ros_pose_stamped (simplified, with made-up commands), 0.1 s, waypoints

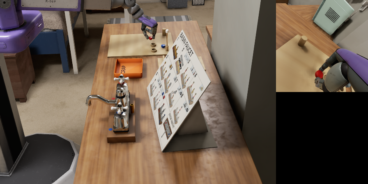R 672 319 46, 0 0 -100, 100 1 0, 0, tips 15 32 122, 17 64 123, 7 31 73, -8 28 67, -17 30 58. Camera 832 -1480 824, -11 84 -53, 99 11 -4
pose: {position: {x: 0.6723, y: 0.3185, z: 0.0457}, orientation: {x: 0.704, y: 0.710, z: -0.001, w: 0.001}}
gripper: {position: 0.0002}
thumb: {thumb_x: 0.0149, thumb_y: 0.0323, thumb_z: 0.1216}
index: {index_x: 0.0166, index_y: 0.0637, index_z: 0.1225}
middle: {middle_x: 0.0070, middle_y: 0.0314, middle_z: 0.0730}
ring: {ring_x: -0.0081, ring_y: 0.0284, ring_z: 0.0667}
little: {little_x: -0.0168, little_y: 0.0303, little_z: 0.0577}

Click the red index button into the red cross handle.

pose: {position: {x: 0.6722, y: 0.3187, z: 0.0509}, orientation: {x: 0.704, y: 0.710, z: -0.001, w: 0.001}}
gripper: {position: 0.0000}
thumb: {thumb_x: 0.0161, thumb_y: 0.0451, thumb_z: 0.1175}
index: {index_x: 0.0177, index_y: 0.0514, index_z: 0.1195}
middle: {middle_x: 0.0070, middle_y: 0.0319, middle_z: 0.0702}
ring: {ring_x: -0.0081, ring_y: 0.0284, ring_z: 0.0636}
little: {little_x: -0.0167, little_y: 0.0311, little_z: 0.0569}
